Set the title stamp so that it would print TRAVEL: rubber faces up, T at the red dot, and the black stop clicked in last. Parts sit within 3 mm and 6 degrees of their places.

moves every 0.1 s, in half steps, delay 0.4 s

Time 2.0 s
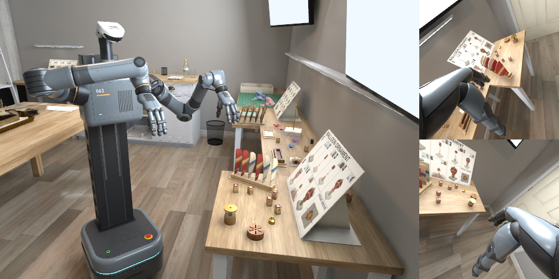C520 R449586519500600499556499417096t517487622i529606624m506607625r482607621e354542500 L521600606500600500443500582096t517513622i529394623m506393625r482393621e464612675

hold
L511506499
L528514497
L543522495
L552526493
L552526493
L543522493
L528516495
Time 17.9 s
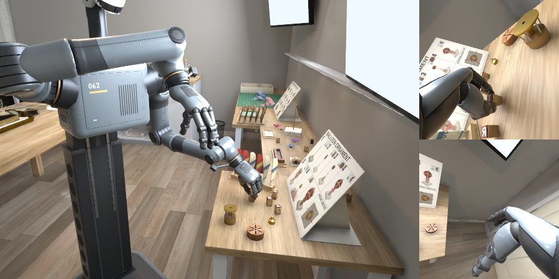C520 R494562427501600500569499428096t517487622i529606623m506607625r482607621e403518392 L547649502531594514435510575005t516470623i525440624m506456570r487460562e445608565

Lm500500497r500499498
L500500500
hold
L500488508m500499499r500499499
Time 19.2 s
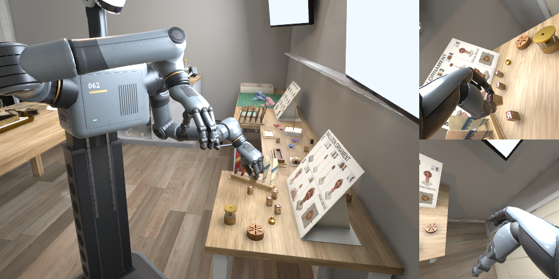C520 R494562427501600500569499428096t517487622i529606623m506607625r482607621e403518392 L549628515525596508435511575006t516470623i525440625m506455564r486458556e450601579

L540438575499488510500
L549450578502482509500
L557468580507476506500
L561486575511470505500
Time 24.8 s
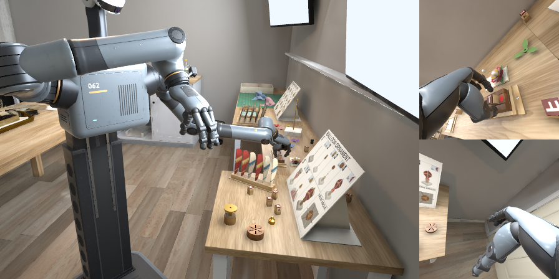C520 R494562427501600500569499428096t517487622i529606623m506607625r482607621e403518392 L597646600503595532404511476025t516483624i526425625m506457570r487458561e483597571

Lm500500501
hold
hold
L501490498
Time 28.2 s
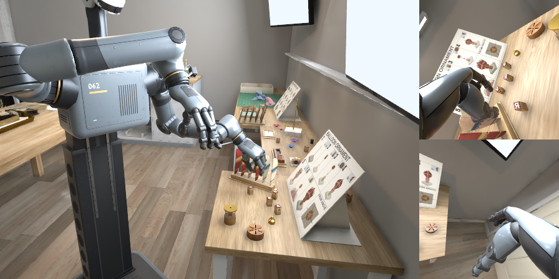C520 R494562427501600500569499428096t517487622i529606623m506607625r482607621e403518393 L550634518530594517429510570022t517480624i526427625m506456575r487460566e449599583

L500502500500500500500
L499514498
L497528495501500498500
L497536495
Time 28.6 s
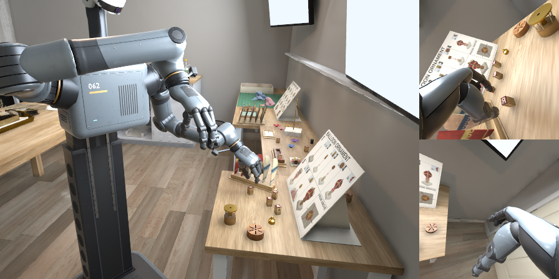C520 R494562427501600500569499428096t517487622i529606623m506607625r482607621e403518392 L548640518530594515432510573022t517480624i526427625m506456575r487460566e447598584

L497538495
L499534498
L498526499
L500512500
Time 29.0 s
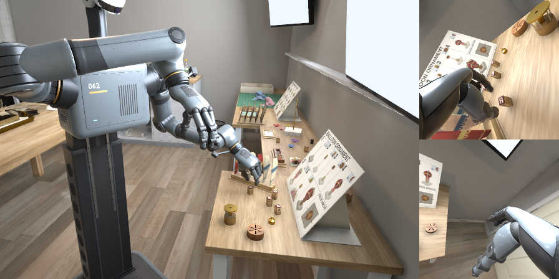C520 R494562427501600500569499428096t517487622i529606623m506607625r482607621e403518392 L548644518531594515432511573022t517480624i526427625m506456575r487460566e446599582

L500504500
hold
hold
Lt500498500i500503500
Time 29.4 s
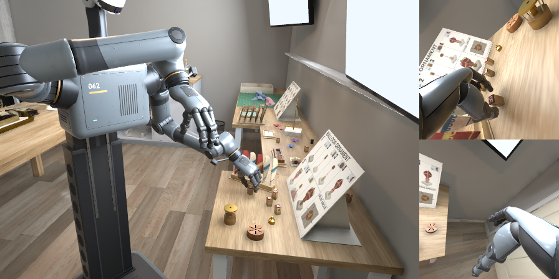C520 R494562427501600500569499428096t517487622i529606623m506607625r482607621e403518392 L547650517531594515432511573022t517480624i526427625m506456575r487460566e445600580

Lt500495500i500505500
hold
Lt500496500i500505500
Lt500496500i500505500
Lt500496500i500505500
Lt500496500i500505500
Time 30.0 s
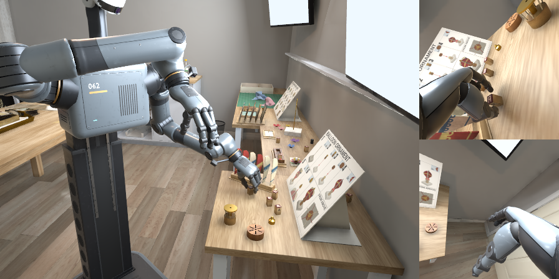C520 R494562427501600500569499428096t517487622i529606623m506607625r482607621e403518393 L547650517531594515432511573019t517479624i526429625m506456575r487460566e445601580

Lt500496500i500505500
Lt500496500i500505500
Lt500499500i500501500
Lt500494498i499506498m500500499r500500499
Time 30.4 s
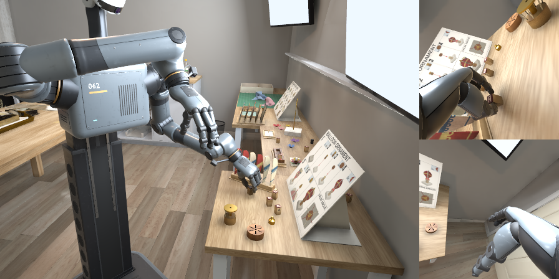C520 R494562427501600500569499428096t517487622i529606623m506607625r482607621e403518393 L547650517531594515432511573010t517473624i525436625m506456575r487460566e445601580

Lt501489497i499510496m500500497r500500497
Lt501487496i499513495
L500496500m500500497r500500497
L500490500t503487497m500500497r500500497
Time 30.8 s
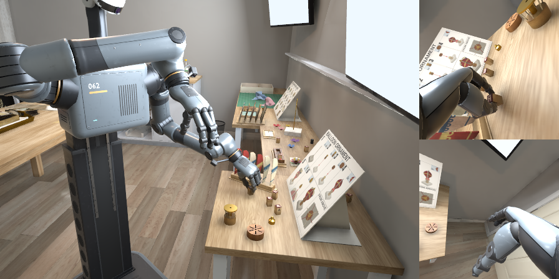C520 R494562427501600500569499428096t517487622i529606623m506607625r482607621e403518393 L547650517531594515432511573007t517471624i525439625m506456575r487460566e445601580

L500484500i499513496m500500497
L500480500m500500497r500500497
L500480500
L500482500i499513495m500500497r500499497
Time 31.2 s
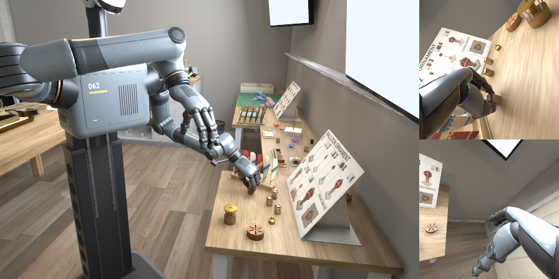C520 R494562427501600500569499428096t517487622i529606623m506607625r482607621e403518392 L547650517531594515432511573005t515470623i525440625m506456572r487460563e445600580

L500488500
Lm500500497r500499498
hold
L500500500
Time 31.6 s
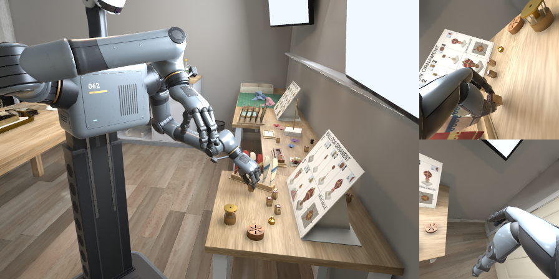C520 R494562427501600500569499428096t517487622i529606623m506607625r482607621e403518393 L547646517531594515432511573005t516470623i525440625m506456568r487460559e446600582

L500496500m500499498r500499499
L502474499501500502500
L508448500501498504500
L516424502500500508500
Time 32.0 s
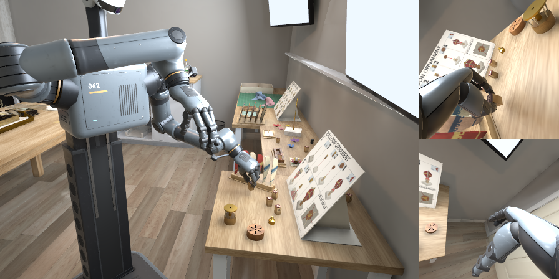C520 R494562427501600500569499428096t517487622i529606623m506607625r482607621e403518393 L548645517531594515432511573005t516470624i525440625m506456565r487458557e446599582

L521410508501504513500
L529402514503506513500
L534400520500506515500
L540408536501500513500
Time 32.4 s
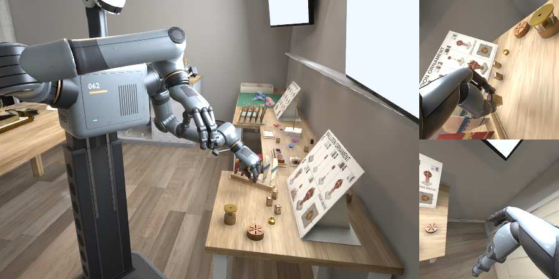C520 R494562427501600500569499428096t517487622i529606623m506607625r482607621e403518392 L549635517528595515432508572005t516470624i525440625m506455563r486457556e451598584

L546420552501494511500t504487496
L551440570502486507500
L555460581502480501500
L554482591503474497500
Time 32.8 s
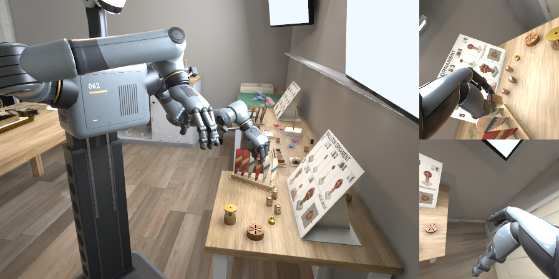C520 R494562427501600500569499428096t517487622i529606623m506607625r482607621e403518392 L555617521520597515434502575005t516470624i525440625m506455563r486457556e463592589

L551496595504472495500
L549508594504470493500
L549516594504468493500
L548522596502468492500
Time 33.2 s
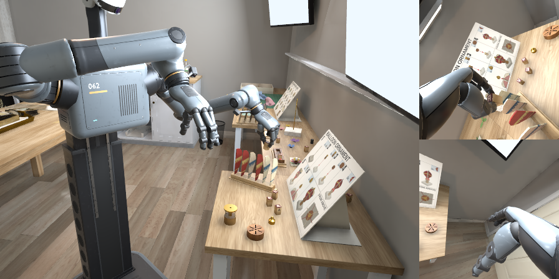C520 R494562427501600500569499428096t517487622i529606623m506607625r482607621e403518392 L566605537515597518425499567006t516470623i525440625m506455563r486457556e471587591

L547526594502468492500
L545530593503466490500
L543536593503464490500
L542544590503464490500
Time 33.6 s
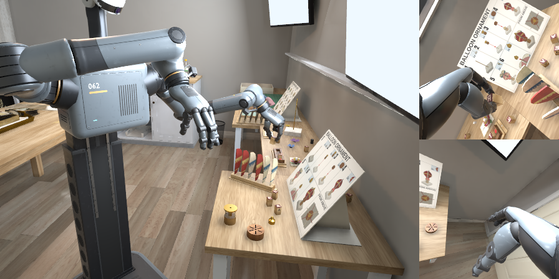C520 R494562427501600500569499428096t517487622i529606623m506607625r482607621e403518392 L578608560514596524411502545006t517470623i525440625m506455563r486457556e470587591

L541550586502466492500
L538556583502466492500
L536560580502466492500
L531560571502470494500
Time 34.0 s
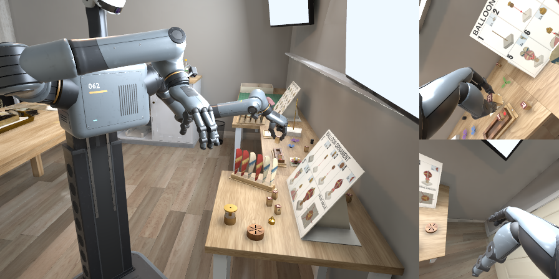C520 R494562427501600500569499428096t517487622i529606623m506607625r482607621e403518392 L588615581513595528402507521006t517470623i525440625m506455563r486457556e472590588

L525554559502476494500
L519544545502482494500
L512532530503490497500
L505518514502496499500
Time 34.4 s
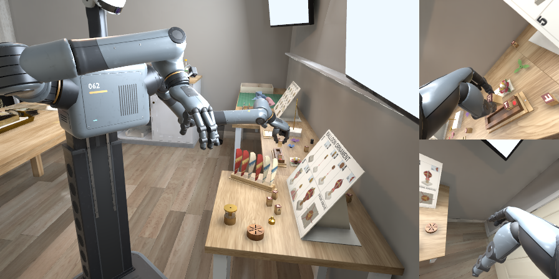C520 R494562427501600500569499428096t517487622i529606623m506607625r482607621e403518392 L595626596510595530401510499006t517470623i525440625m506455563r486457556e476592584

hold
hold
L500500500
hold
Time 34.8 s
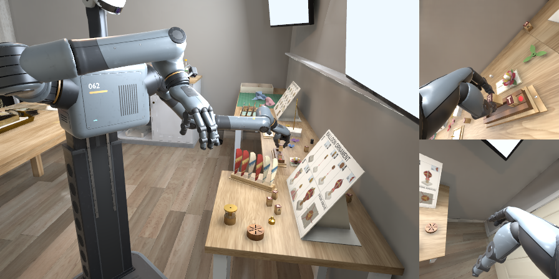C520 R494562427501600500569499428096t517487622i529606623m506607625r482607621e403518392 L598634606508594532402513488006t517470623i525440625m506455563r486457556e481593580

L500500500500498500500
L500502500498494499500
L498508499499492498500
L498510499501492498500
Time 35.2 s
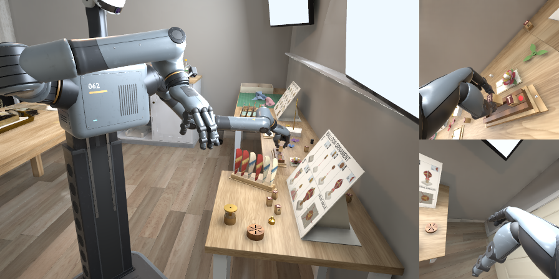C520 R494562427501600500569499428096t517487622i529606623m506607625r482607621e403518392 L598635606508594532402513488006t517470623i525440625m506455563r486457556e481593579

L498512499
L498512499
L500512500
L500510500
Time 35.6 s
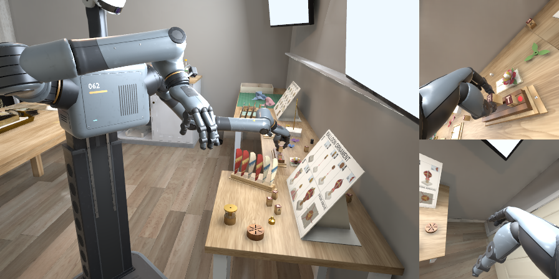C520 R494562427501600500569499428096t517487622i529606623m506607625r482607621e403518393 L598636606508594532402514483006t517470623i525440625m506455563r486457556e481594578

L500510500
L501512498
L501510498
L500510500
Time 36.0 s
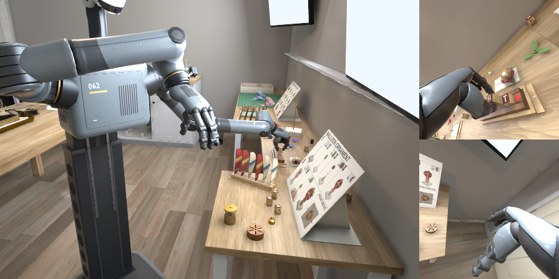C520 R494562427501600500569499428096t517487622i529606623m506607625r482607621e403518393 L598638606508594532403514482006t517470623i525440625m506455563r486457556e481594577

L499510502
L498510501
L498510499
L500512500
